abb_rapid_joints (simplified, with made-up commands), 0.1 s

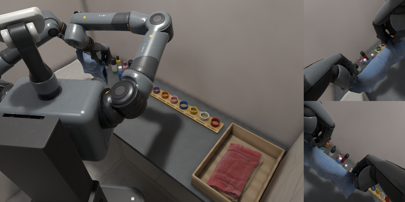R joints 104 43 -80 105 -104 100 -68, 470 6 282, -2 0 -100, 85 -52 -1, 0, tips 17 44 121, 25 60 125, 6 61 124, -13 54 121. L joints 47 61 -30 118 74 -76 15, 569 140 279, -2 1 -100, -74 68 2, 0, tips 18 -45 121, 25 -61 125, 6 -60 124, -13 -54 121. Torso joints 667. Base. Camera -384 -366 933, 68 11 -72, 12 -99 -4
T_ROB_R: MoveAbsJ [103.5,43.2,-79.6,105.4,-104.3,100.4,-67.9], v10, fine, tool0;
T_ROB_R: g_MoveTo 0.3;
T_ROB_R: Set_thumb [17.4,43.7,120.8];
T_ROB_R: Set_index [24.7,60.0,124.6];
T_ROB_R: Set_middle [5.6,61.1,124.4];
T_ROB_R: Set_ring [-13.2,54.1,121.3];
T_ROB_L: MoveAbsJ [46.8,60.7,-30.3,118.3,74.1,-76.5,14.8], v10, fine, tool0;
T_ROB_L: g_MoveTo 0.0;
T_ROB_L: Set_thumb [17.8,-45.5,120.5];
T_ROB_L: Set_index [24.7,-60.8,124.7];
T_ROB_L: Set_middle [5.6,-59.9,124.4];
T_ROB_L: Set_ring [-13.2,-53.6,120.5];
Set_torso [666.9];
Set_base [0.0,0.0,0.0];

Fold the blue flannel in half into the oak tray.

T_ROB_R: MoveAbsJ [103.5,43.5,-79.6,105.5,-104.4,100.3,-68.0], v60, fine, tool0;
T_ROB_R: g_MoveTo 0.0;
T_ROB_R: Set_thumb [22.5,75.7,101.7];
T_ROB_R: Set_index [22.7,35.3,113.3];
T_ROB_R: Set_middle [5.6,48.1,118.5];
T_ROB_R: Set_ring [-13.3,54.6,121.2];
T_ROB_L: MoveAbsJ [47.0,60.6,-30.4,118.2,74.0,-76.6,14.9], v80, fine, tool0;
T_ROB_L: Set_thumb [22.8,-76.6,101.4];
T_ROB_L: Set_index [22.8,-36.2,113.5];
T_ROB_L: Set_middle [5.6,-46.6,118.2];
T_ROB_L: Set_ring [-13.2,-53.6,120.6];
Set_base [0.0,0.0,-1.8];
